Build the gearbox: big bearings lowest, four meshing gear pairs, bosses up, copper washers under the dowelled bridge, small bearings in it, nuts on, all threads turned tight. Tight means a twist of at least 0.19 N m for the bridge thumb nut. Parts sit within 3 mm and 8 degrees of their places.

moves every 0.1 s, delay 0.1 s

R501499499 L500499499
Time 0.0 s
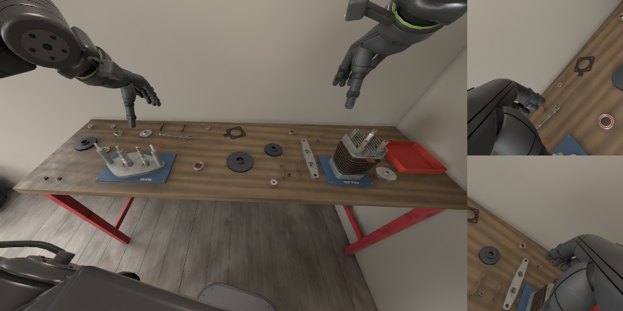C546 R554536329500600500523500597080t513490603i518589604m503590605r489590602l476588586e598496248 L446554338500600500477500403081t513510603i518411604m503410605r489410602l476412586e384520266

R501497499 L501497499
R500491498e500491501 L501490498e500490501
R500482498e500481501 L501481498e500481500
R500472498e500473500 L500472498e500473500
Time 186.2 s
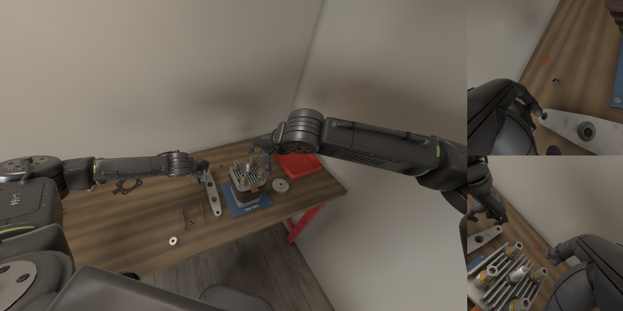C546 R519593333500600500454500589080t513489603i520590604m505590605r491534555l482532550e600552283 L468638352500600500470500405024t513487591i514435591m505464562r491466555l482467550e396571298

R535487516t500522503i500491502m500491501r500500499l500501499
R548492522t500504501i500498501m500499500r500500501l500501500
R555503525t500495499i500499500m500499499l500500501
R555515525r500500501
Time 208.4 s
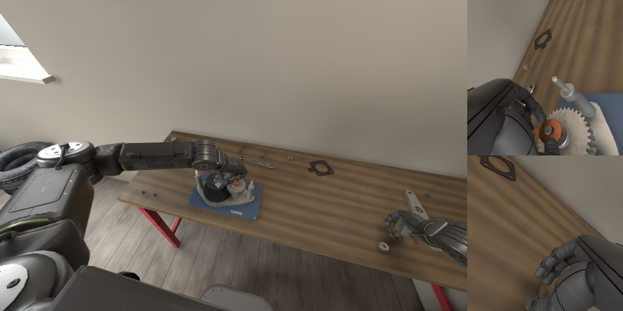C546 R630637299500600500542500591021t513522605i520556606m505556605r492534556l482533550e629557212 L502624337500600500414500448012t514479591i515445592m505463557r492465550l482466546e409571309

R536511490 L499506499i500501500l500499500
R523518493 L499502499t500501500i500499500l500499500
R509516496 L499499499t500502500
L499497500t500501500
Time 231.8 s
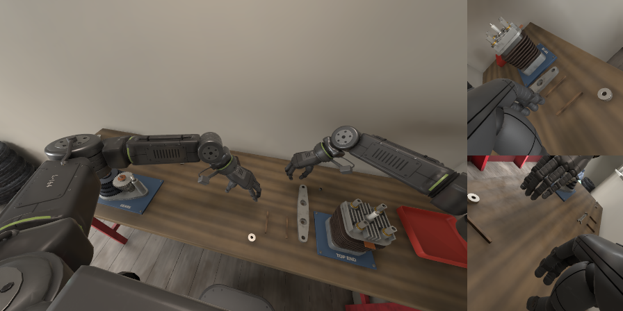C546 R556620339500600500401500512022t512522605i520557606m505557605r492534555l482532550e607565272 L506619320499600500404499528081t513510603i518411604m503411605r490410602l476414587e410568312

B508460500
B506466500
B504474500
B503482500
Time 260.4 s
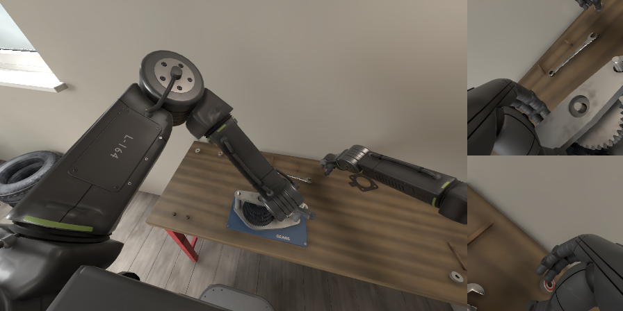C546 R598637360499600500527500596030t512518605i520561606m506560605r492533556l482533550e611565270 L530621316494600501477499403037t513486604i517437605m504437605r489437602l476441592e472531317

Lt500502500i500498500m500498500r500498500l500498500
Lt500502500i500497500m500497500r500496500l500497500
Lt500503500i500497500m500497500r500496500l500496500
Lt500503500i500497500m500497500r500496500l500492500
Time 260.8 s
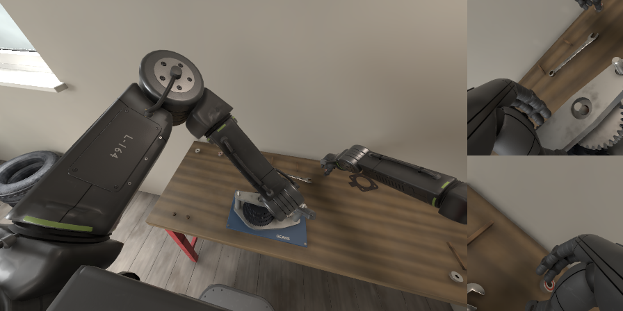C546 R598637360499600500527500596030t512518605i520561606m506560605r492533556l482533550e611565270 L530621316494600501477500403041t513488605i517434605m504434606r489434602l476439592e472531317

Ll501493500
Lt500501500l501494500
Li500499500l500496500
L498497500l500498500
L496491500
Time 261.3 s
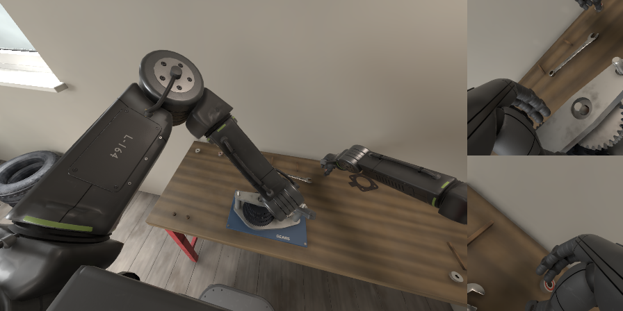C546 R598637360499600500527500596030t512518605i520561606m506560605r492533556l482533550e611565270 L530621316494600501477499403046t513491605i517432605m504432606r489431602l477430592e472531317

L495489500t500493500i500506500m499506500r500506500l500505500
L496491499t500488500i500511500m499512500r500511500l500511500
Lt500488500i500512500m500512500r500512500l500511500
Lt500491500i500506500m500506500r500505500l500509500
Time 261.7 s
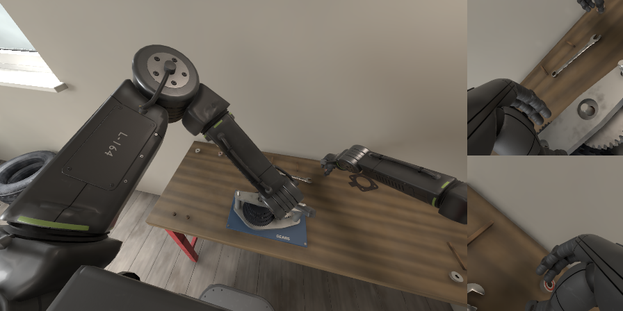C546 R598637360499600500527500596030t512518605i520561606m506560605r492533556l482533550e611565270 L530619317494600501477500403036t513485605i517437606m503437606r489436602l477434592e471529317

Lt500496500i500504500m500503500r500504500
Lt500500499
Lt500496499i500504499m500503499
Lt500499500i500501500m500501500
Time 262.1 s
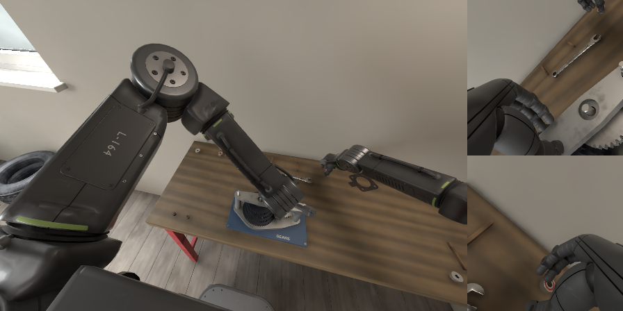C546 R598637360499600500527500596030t512518605i520561606m506560605r492533556l482533550e611565270 L530618317494600501477499403020t513478604i517445606m503445606r489444602l477443592e471529316

L499502499t500497500i500502500m500501500
L499506499t500494498i500504499m500502499
L499511499t499500500i500499500m500499500
L499513499t500502501m500499500
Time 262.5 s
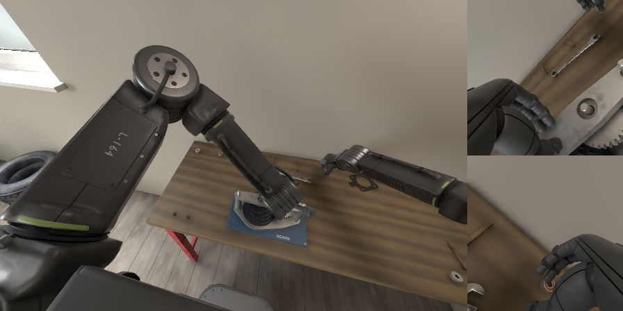C546 R598637360499600500527500596030t512518605i520561606m506560605r492533556l482533550e611565270 L530619317494600501477499403013t513473603i517448605m503447605r489445602l477443592e471530317

L498513499e505508501
L498516499500500500500
L498517500t500505501i501495501
L498517500t500506502i501495502
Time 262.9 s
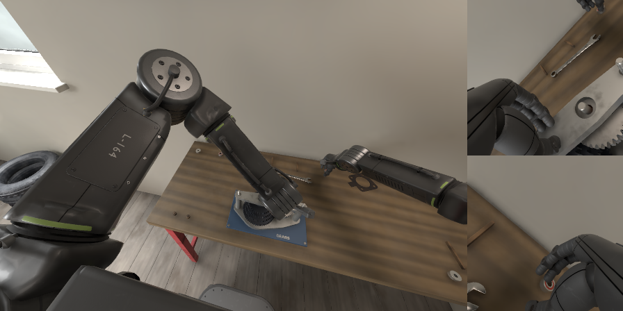C546 R598637361499600500527500596030t512518605i520561606m506560605r492533556l482533550e612565272 L530621318495600502477501403013t512472603i517448604m503445605r489445602l477443592e472531318

Lt500507502
Lt500502501i501497501
Lt501497500i500499501m500501500
Lt501493498i500501500m500502499
R501500502 L498515499t501493499
R507499506 L498505499t501496500i501500501m500501500
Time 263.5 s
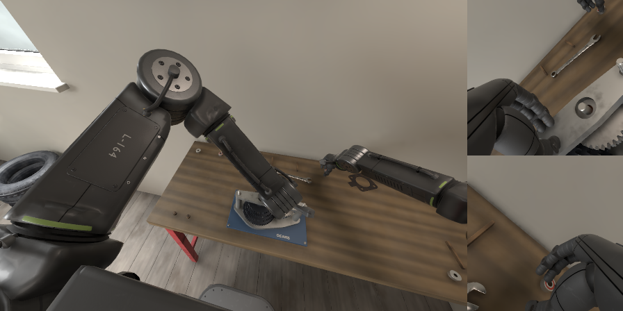C546 R598638361499600500527500596030t512518605i520561606m506560605r492533556l482533550e611565272 L531620318495600502477501403012t512472603i517448604m503446605r489445602l477443592e472531318

R514497512 L497492500t501503502i501497502m500498501r500499500l500499500
R524498519500499499500 L493476508499501501500t500509502i501495502m500496501l500498500
R529500523 L488462518500502500500t500509502i500494502e471472497
R523508517 L480467533500503499500r500499500e459478501
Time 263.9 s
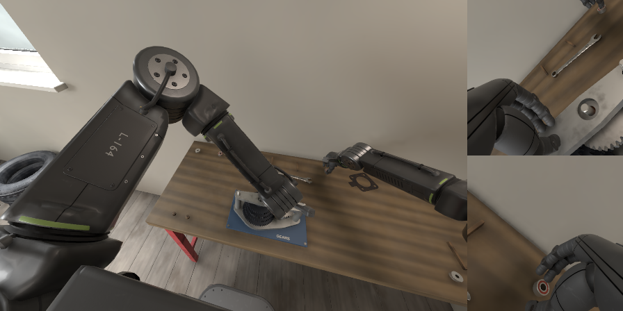C546 R602637364499600500527501596030t512518605i520561606m506560605r492533556l482533550e609565272 L529618318494600501477500403014t513472604i518446605m503445605r489444602l477442592e470529316

R513514510 L474484546500504498500i500499500e450500508
R504514503 L470504556500504499500t500501500e448518513
L469515559500505499500e453523511
L469521559500505499500e458528509
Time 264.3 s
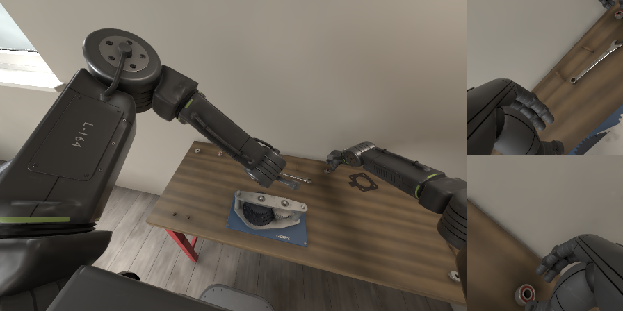C546 R608641369500600500526500597030t512518605i520561606m506560605r492533556l482533550e605569276 L522611331496600501473500404022t513478605i518444605m503443605r489443602l477441592e454526319

L470524557500505498500e460535508
L470527555500505498500e462543507
L470529555500505498500
L470530556500505498500e476538502
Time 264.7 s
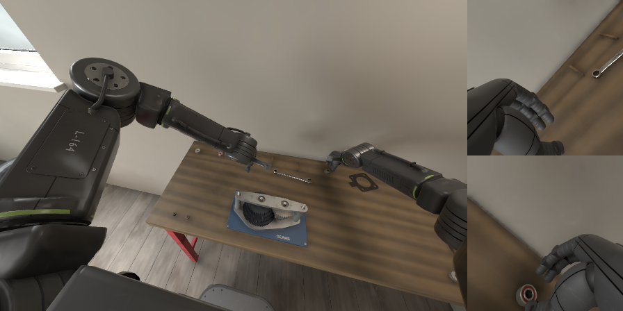C546 R608642369500600500526500597030t512518605i520561606m506560605r492533556l482533550e605569276 L513619351497600500467499406022t513478605i518444605m503443605r489443602l477441592e440537321

L471530556501505498500e483536501
L472531555501505498500
L473530552501504498500
L477526544501503499500
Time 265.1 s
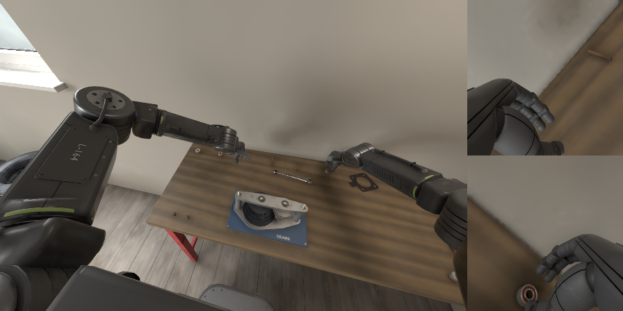C546 R608642369500600500526500597030t512518605i520561606m506560605r492533556l482533550e605569276 L503629370499600500461499408022t513478605i518444605m503443605r489443602l477441592e433548321

L482520535501502499500e505525501
L490512521e503519500
hold
hold
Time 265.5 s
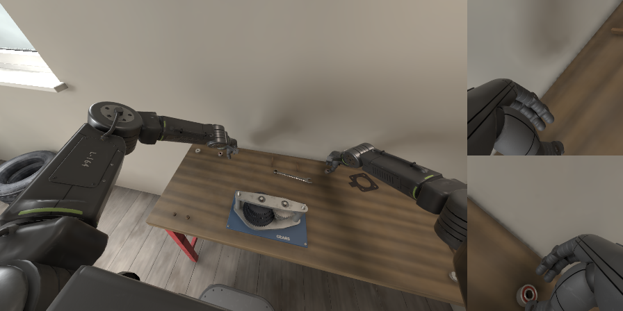C546 R608642368500600500526500597030t512518605i520561606m506560605r492533556l482533550e605569276 L496637383500600500458500409022t513478605i518444605m503443605r489443602l477441592e434556321

hold
hold
hold
L499500499
Lt500501500i500498500
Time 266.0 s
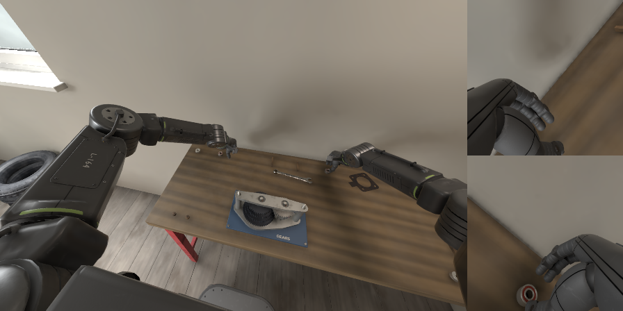C546 R608642368500600500526500597030t512518605i520561606m506560605r492533556l482533550e605569276 L496637384500600501458501409022t513478605i518444605m503443605r489443602l477441592e434556321

Lt500508501i500490502m500495501r500504498l500501499
Lt500519501i501479501m501484502r501516488l503511495
Lt500527500i502475500m502474501r502524469l505522484
Lt500525498i502478497m502473499r502518461l505523469
Li501487497r501507467l504514465
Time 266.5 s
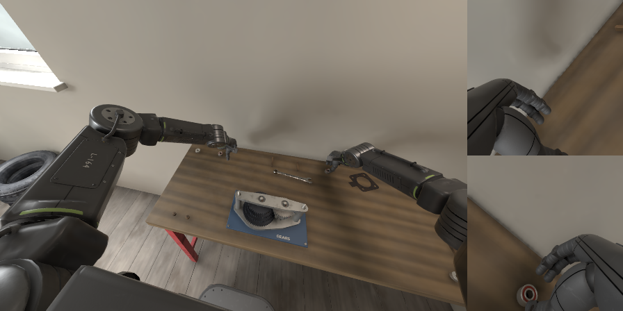C546 R608642368500600500526500597030t512518605i520561606m506560605r492533556l482533550e605569276 L496637384500600501458501409056t513495606i519424607m504429607r490460589l479453586e434556321

Lr500500483l501505477
hold
Lm500499500
R500502499 Ll500500498
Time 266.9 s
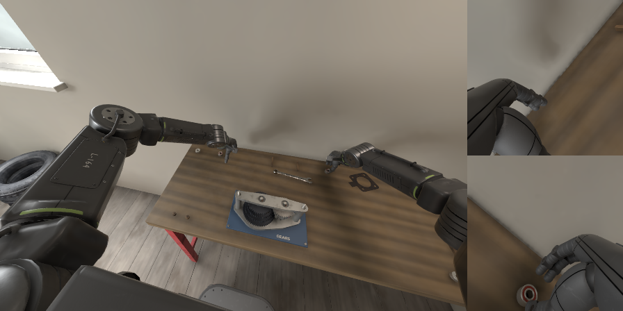C546 R608642368500600500526500597030t512518605i520561606m506560605r492533556l482533550e605569276 L496637384500600501458501409081t513510603i520414605m505411605r491467556l482468553e434556321

R500509498
R500513498
R499515498
R499511499t501506500i500494500m500494500 Ll500499499
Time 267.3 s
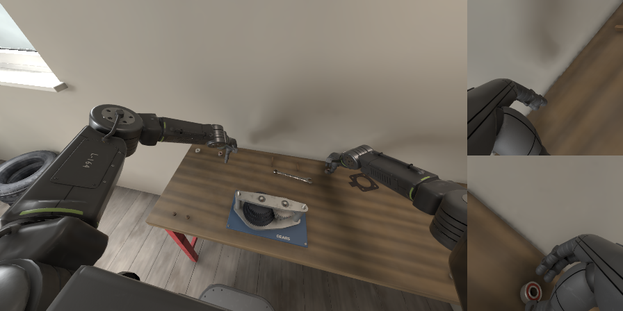C546 R609645368500600500526500596030t512518605i520561606m506560605r492533556l482533550e604571276 L496637384500600501458501409081t513510603i520414605m505410605r491467556l482468551e434556321

R499508498
Ri500494500m500494500
R499501498t500505500i500494500m500494500
Rt500499500i500494500m500499500
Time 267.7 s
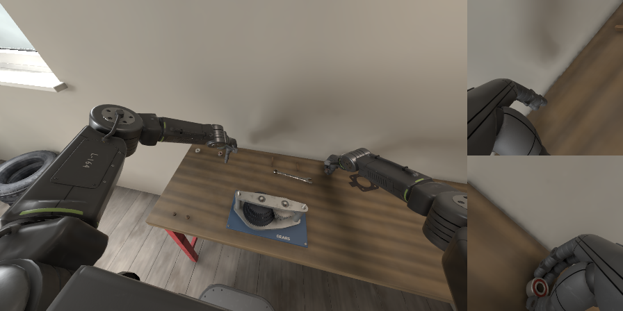C546 R609648368500600500526500597019t513523605i520555606m506555606r492533556l482533550e603573277 L496637384500600501458501409081t513510603i520414605m505410605r491467556l482467550e434556321

Rt500504499i499498499m500498499
Rt501509497i499497498m499497498r500501498l500500499
Rt501513497m499496498r500500497l500500498
Rt501509498
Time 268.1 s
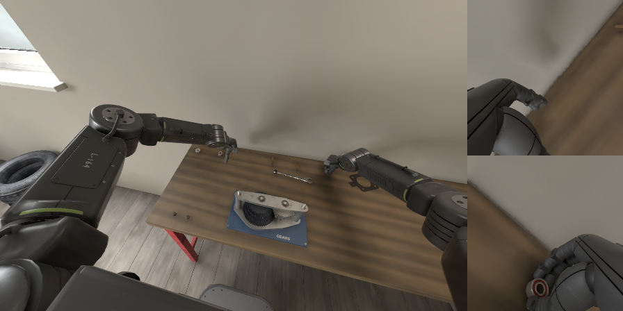C546 R609648368500600500526500597017t513523604i520553605m505553605r492534555l482533549e603573277 L496637384500600501458501409081t513510603i520414605m505410605r491467556l482467550e434556321

Ri499495499r500500498l501500498
Ri499494499r500500498l501500498
Rt501509498m500496499r500500498
R499497498r500500498l500500498 L498499500t500493501i500501500m500503500
R499490498r500500498l500500498 L492497506t500488501i500506500m500508500
R498480497500498500500r500500498e506486499 L482496514t500485501i500509500m500512500
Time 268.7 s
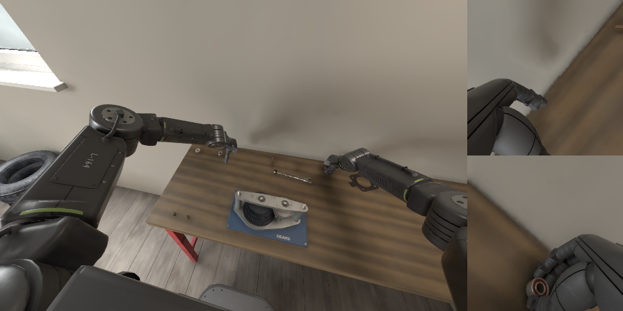C546 R609648368500600500526500597017t513524604i520553606m505553605r492533551l483533546e603573277 L496637384500600501458501409081t513509604i519415606m505411605r491467556l482467550e434556321

R491466492500493500500r500500498l500501498 L470497525499499500500t500488500m500512500
R481455484500487500500 L462501532t500488500i501508499m500512500
R470454473500482500500 L467510527t500486500i501509500m500512500
R461459465500479500500t500511497i499494498m500495498r499501499l500501499 L479518517t500492500i500510500m500512500
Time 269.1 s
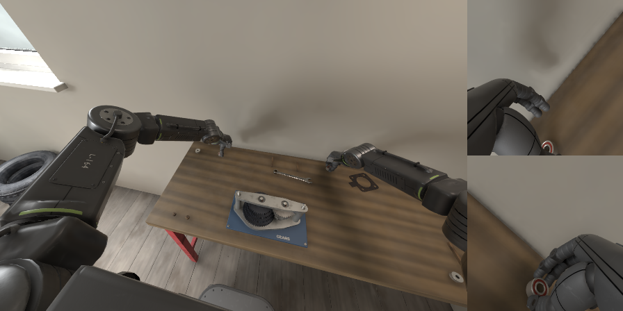C546 R606639367500600500520500598017t513524604i520554606m505553605r492533549l482534544e608566274 L488637391500600499459500409055t513493605i520425606m505425605r491467556l482467550e433557321

R456467460500477501500t501512497i499493498m500494498 L490517507t500495500i500511500m500510500
R453473459500476501500 Lt500497500i500505500m500505500
R453477459499476501500r500501499l500501500 Lt500501500m500501500
R453481459499476501500m500495498e511488483 Lt500495499i500503499m500503499r500499498l501500499
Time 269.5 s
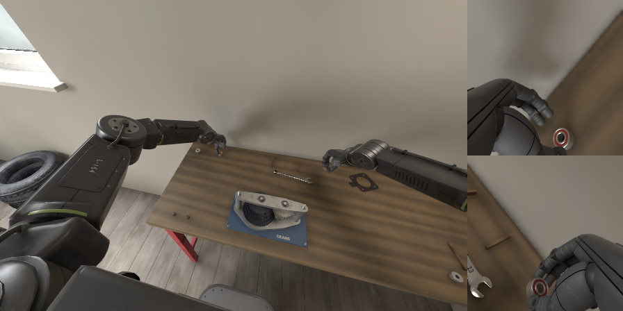C546 R593627355501600501495499600016t512524604i520553606m505553605r491534548l482535543e617559263 L482642396500600499459500409033t513484605i520437606m505438605r491467556l482467550e434563321

R453483460499476501500 Lt500499500i500502500m500501500r500499499l501500500
R453486460499475501500 Lt500497499i500503499m500502499
R453487460500475500500 Lt500501500i500501500m500500501
R453487459500475500500 Li499500500
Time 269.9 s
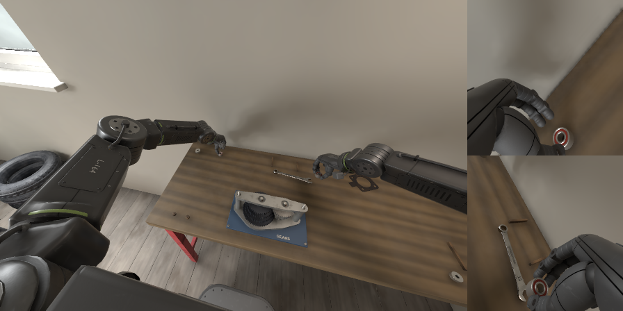C546 R578621342500600501468500595016t512524604i520553606m505553605r492535547l482535543e621556257 L482642396500600500459500409029t513481604i520440605m505439605r491466555l482467550e434563321

R451488457500475500500 Li500499500
R450488456499476501500
R448490455499477501500e499494503 Lm500500499
R449490456499478501500e498494505
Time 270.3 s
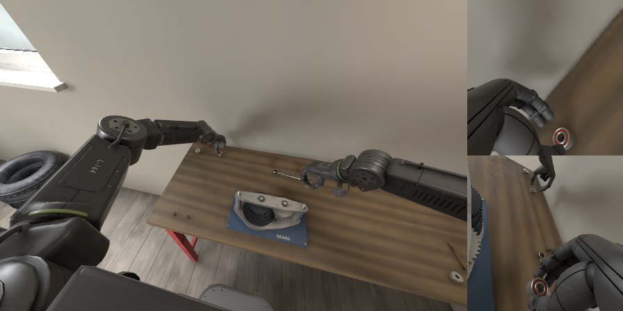C546 R562617328501600501443500582016t512524604i520553606m505553605r492535547l482535543e623555254 L482642396500600500459500409030t513482604i520440605m505439606r491466555l482467550e434563321

R455492461499482500500
R464494469499486500500
R477496481
R489498490500496501500
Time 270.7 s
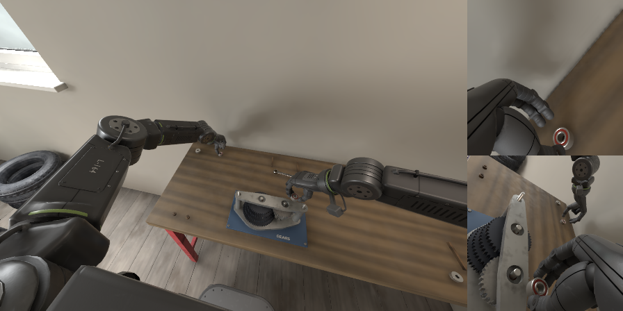C546 R547614315500600500427500568016t512524604i520553606m505553605r492535547l482535543e622553255 L482642396500600500459500409030t513482604i520439605m505439605r491466555l482467550e434563321

hold
hold
hold
hold
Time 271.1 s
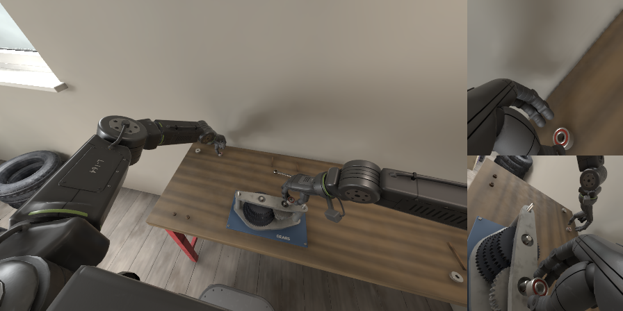C546 R544614313500600500424499565016t512524604i520553606m505553605r492535547l482535543e622553256 L482642396500600500459500409030t513482604i520439605m505439605r491466555l482467550e434563321

hold
L500505498
L500511498
L500514498
L500513499t500498500i500502500m500502500
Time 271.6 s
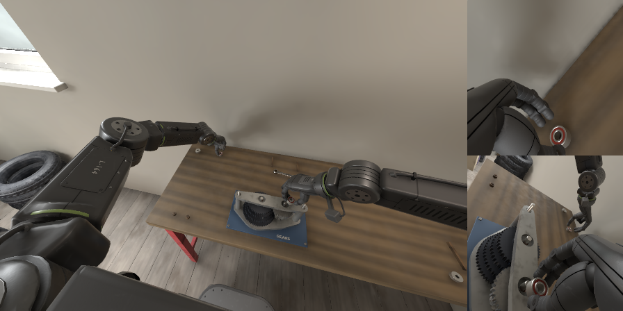C546 R544614313500600500424499565016t512524604i520553606m505553605r492535547l482535543e622553256 L482644396500600500459500409030t513482604i520439605m505439605r491466555l482467550e435564321

L500509498t500496500i500504500m500504500
L500506498m500504500
Lt500496500i500504500m500504500
Lt500497500i500504500m500504500
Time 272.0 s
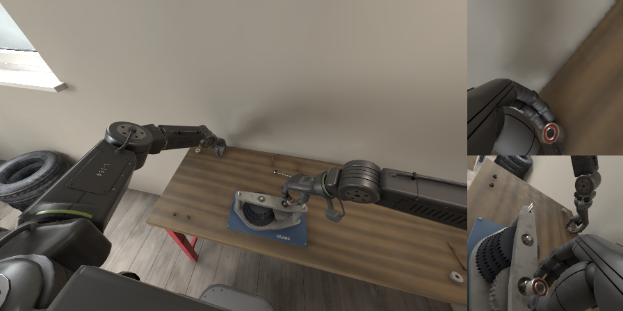C546 R544614313500600500424499565016t512524604i520553606m505553605r492535547l482535543e622553256 L482648396500600500459500409023t513479604i520443605m505443605r491466555l482467550e436567321

Lt500497500i500504500m500504500
Lt500501500i500504500m500505500
Lt500498500i499500500m500501500
Lt500493498i499501499m500501499r500500499l500500499
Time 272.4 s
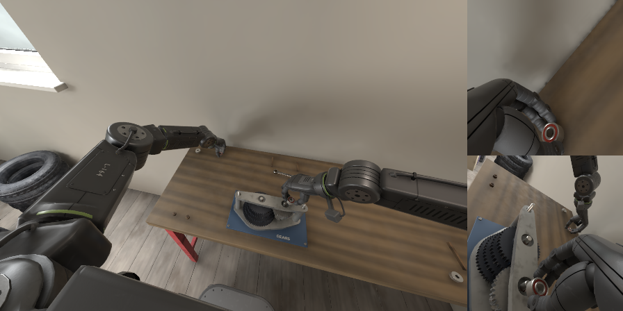C546 R544614313500600500424499565016t512524604i520553606m505553605r492535547l482535543e622553256 L482648396500600500459500409019t513479604i520447605m505447605r491466555l482467550e436567321

Lt501487497i499503499m500502498r500500497l500500498
Li500504499m500504498
Li500506498m500505498l501500498
Lm500506498r500500498l501500498
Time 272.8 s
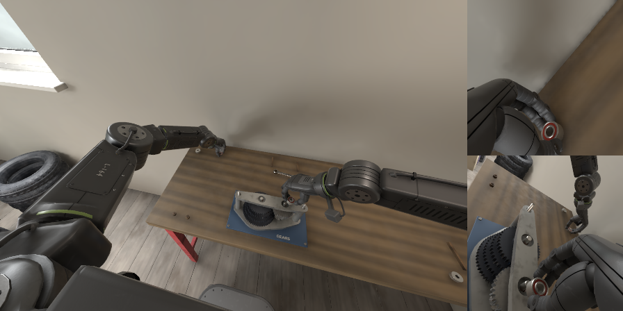C546 R544614313500600500424499565016t512524604i520553606m505553605r492535547l482535543e622553256 L482648396500600500459500409017t513475604i520445605m505446605r491466553l482467548e436567321

Lr500500498
Lt501490497i499506499r500500498l500500498
hold
L500499498r500500498l500500498
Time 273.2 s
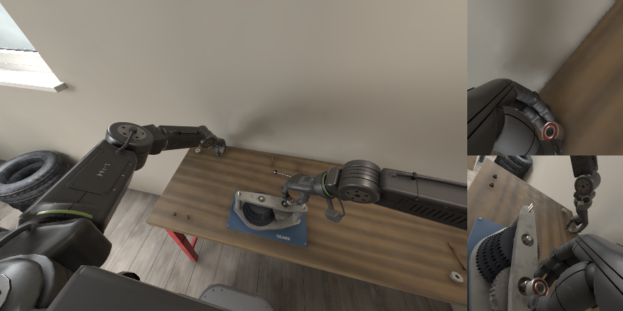C546 R544614313500600500424499565016t512524604i520553606m505553605r492535547l482535543e622553256 L482648396500600500459500409017t513476604i520446605m505447605r492466551l482467546e436567321

hold
L500499498
Lt501489497r500499498l500499499
hold
L500499498
R496497500500499500500 L500494498
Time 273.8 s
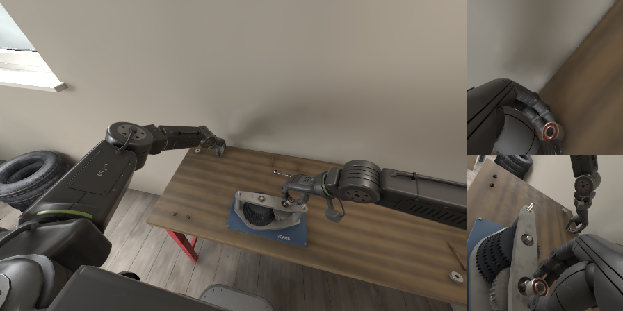C546 R544614313500600500424499565016t512524604i520553606m505553605r492535547l482535543e622553256 L483648396500600500459500409017t513476604i520446605m505447605r492465548l482466544e436567321

R491493501 L500487498
R489495502 L502474494500502500500r500499499l500499499e492479501
R491505501500499499500 L506461486500505500500
R495511500 L511454475500508500500
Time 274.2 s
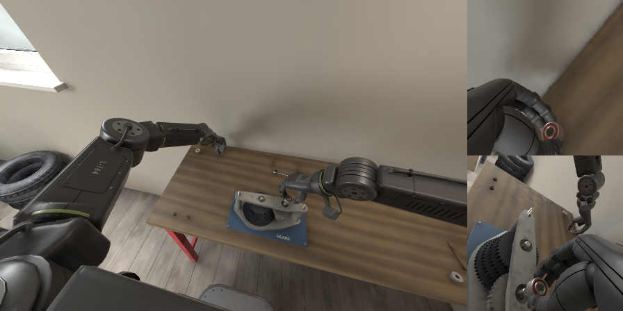C546 R542613313500600500424500564016t512524604i520553606m505553605r492535547l482535543e621553257 L483643395500600500458500409017t513476604i520446605m505447605r492465547l482465543e435564321

R498510499500499500500 L517455462500511500500
L522462452500513500500
L526469446500515500500
L528474443500515500500
